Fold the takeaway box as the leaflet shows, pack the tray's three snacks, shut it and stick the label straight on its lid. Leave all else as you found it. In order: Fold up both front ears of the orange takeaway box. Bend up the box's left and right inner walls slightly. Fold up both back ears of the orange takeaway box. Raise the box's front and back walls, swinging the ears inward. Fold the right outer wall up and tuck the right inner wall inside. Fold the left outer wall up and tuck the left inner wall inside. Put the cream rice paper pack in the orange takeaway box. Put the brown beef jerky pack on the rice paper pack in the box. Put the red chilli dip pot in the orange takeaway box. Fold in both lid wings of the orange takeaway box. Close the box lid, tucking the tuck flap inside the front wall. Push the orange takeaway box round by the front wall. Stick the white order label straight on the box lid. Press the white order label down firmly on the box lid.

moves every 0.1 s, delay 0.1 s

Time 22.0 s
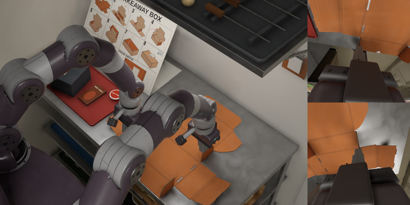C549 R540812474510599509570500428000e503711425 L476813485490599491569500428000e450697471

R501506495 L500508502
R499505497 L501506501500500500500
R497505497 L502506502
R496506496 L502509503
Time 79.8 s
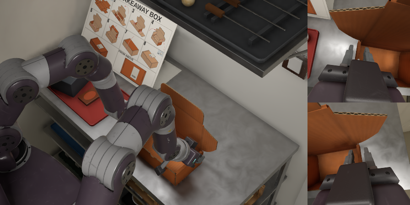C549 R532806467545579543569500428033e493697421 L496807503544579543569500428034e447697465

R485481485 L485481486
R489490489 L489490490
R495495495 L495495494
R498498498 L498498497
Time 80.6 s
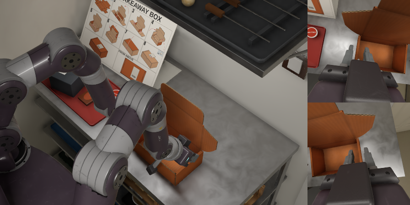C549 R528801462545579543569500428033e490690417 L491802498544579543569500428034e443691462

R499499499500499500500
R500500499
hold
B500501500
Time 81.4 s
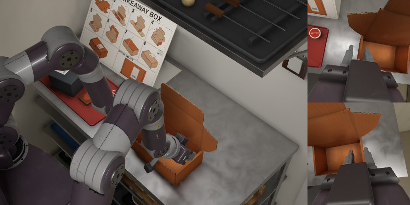C549 R522801468544579543570501428033e483690424 L485801504544579543569501428034e437691469

B501550501
B501545500
B501533500
B501517500
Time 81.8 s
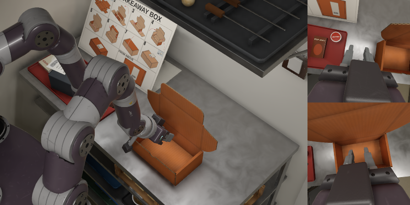C549 R507801484545579543570499428033e470690438 L470802520544579542570499428034e423691483

hold
hold
hold
hold
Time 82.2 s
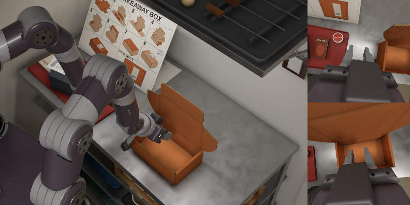C549 R508801483544579543570500428033e470690438 L471802519544579543569500428034e423691483

hold
hold
hold
hold
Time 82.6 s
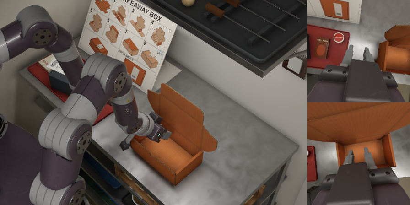C549 R507801484544579543570500428033e470690439 L470802520544579543570500428034e423691484

R503496491 L493497506494503501509
R506493485 L484495515488504503524
R507492483 L473493526490501507500
R507492483 L467492533495498510517
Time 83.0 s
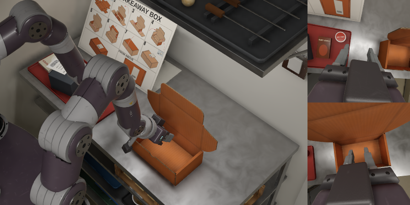C549 R510799479544579543570500428033e471688435 L464800526541586532567495426058e416688490

R508492483 L465491537497497511500
R508492482 L464492538496497512516
R508492482e502496494 L463496539495498512500e485502519
R508492482e504493487 L462499541494499511500
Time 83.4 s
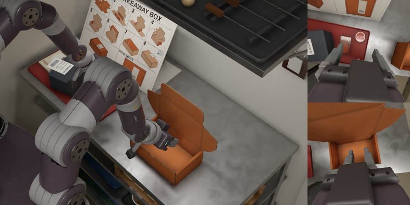C549 R513795471545579543570500428033e473685429 L449797543524593527570503429091e409687497

R507492482 L462500540
R507492483 L464500539499500502500
R506494486 L465500539499501501500
R505495489 L466501539
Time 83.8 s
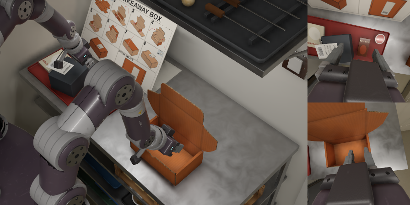C549 R516792464544579543570500429033e475682423 L434798560519596522569503428091e401690507

R503497493 L466502540500501500500
R501498496 L466501539500501500503
L467501539499501500500
L467503539
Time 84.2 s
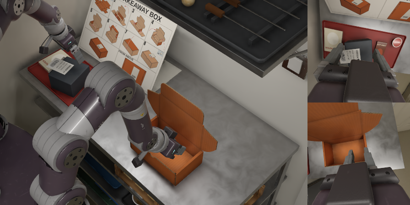C549 R517792462544579543570500428033e475681421 L419798578520596520568501427094e393697517

L467507538500501500500
L469511536500501500500
L475512530500501500500
L482511522
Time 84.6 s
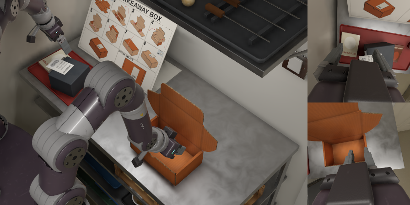C549 R517792463545579543570499428033e475681421 L406803594520596518567500426094e385708527

R501499498 L490507513
L496502506501500499500
L499500502
hold
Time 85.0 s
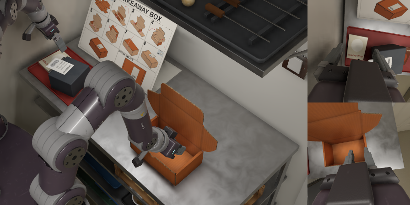C549 R518792462545579543570499428033e475681421 L403805598521596518567500425094e383713529

L500499499
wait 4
R500500498
L501498498
hold
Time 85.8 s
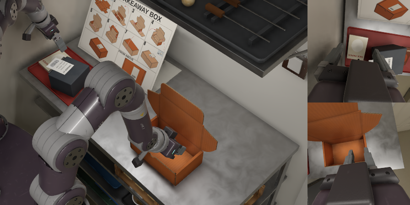C549 R517792462545579543570499428033e475681421 L403805598521596518567500425094e383713529

hold
hold
L502508502
L504518505500499501500
L504525503
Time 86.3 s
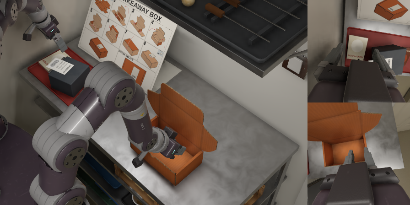C549 R517792462545579543570499428033e475681421 L404808599521596518567500426094e384717531

R501499499 L502528500
L500529499
L500526498
L500519498
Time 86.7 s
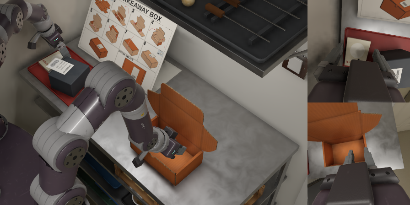C549 R518792462545579543570499428033e475681421 L405821600520596518567500426094e385726533

L500510498501500500497
L500504499
L501502498
L502501497
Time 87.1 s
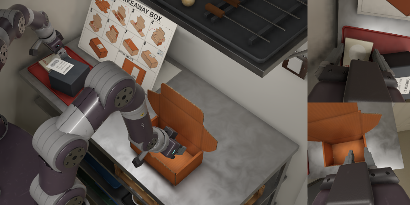C549 R518792462545579543570499428033e475681421 L405826600520596519567500426091e385729533

L502500496
L503499495
L504500494
L504501494
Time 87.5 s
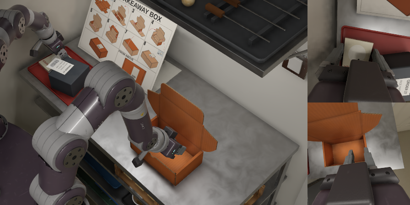C549 R517792463545579543570499428033e475681421 L405826599520596519567500426089e385729533

L503503494
hold
L503504494499500500497
hold
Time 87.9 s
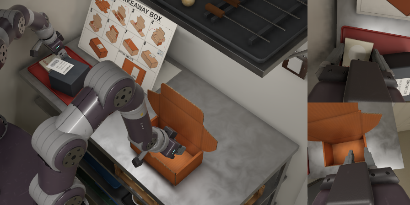C549 R517792462545579543570499428033e475681421 L405826599520596519567500426089e385729533

L503504495500501500497
L502504496500500500497
L502503496
L502503496500500500497
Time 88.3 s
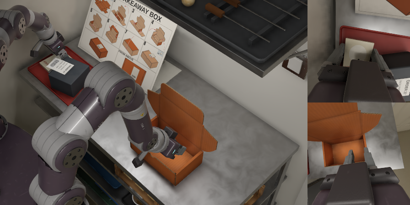C549 R518792462545579543570499428033e475681421 L406826599520596519567500426084e385729533

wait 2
L501499497
L500495498
L500491500
L500487502
L499487504
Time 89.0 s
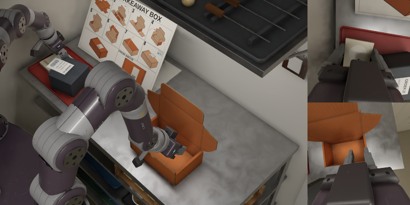C549 R518792462545579543570499428033e475681421 L406824599520596518567500426084e385727533

L500488504
L500493502
hold
hold
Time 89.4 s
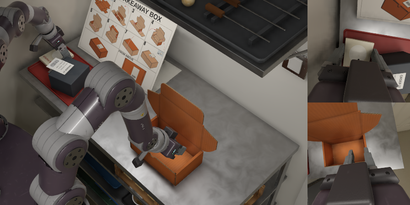C549 R518792462545579543570499428033e475681421 L406821601520596519567500426084e385727533

hold
L503483506
L504467513
L503457510
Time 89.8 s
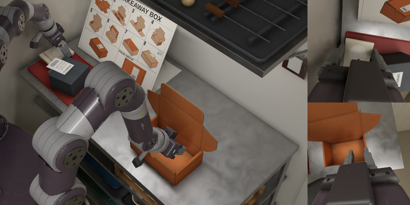C549 R518792462545579543570499428033e475681421 L407814604520596519567500426084e386725534

L503453502
L506456490
L511464479
L518478468
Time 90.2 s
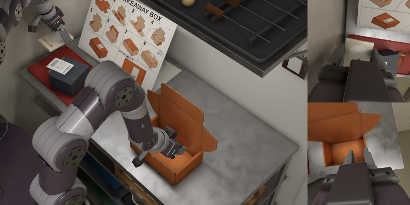C549 R518792462545579543570499428033e475681421 L409796601520596519567501426084e387710529

L525492459499499500500
L528500456
L529502457
L530503458500500499500
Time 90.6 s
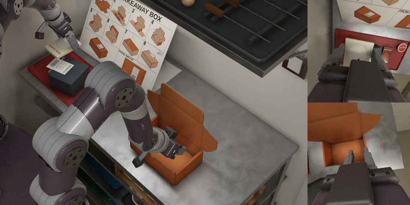C549 R518792462545579543570499428033e475681421 L421795584520596519568500427084e393698519

L531504458
L531504458
L530503458
L531504459
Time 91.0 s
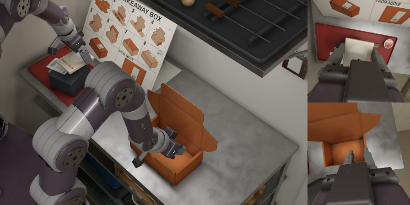C549 R518792462545579543570499428033e475681421 L434797566520596520568501427084e400693510

L532504460
L533504461
L533504461500499499500
L534505461
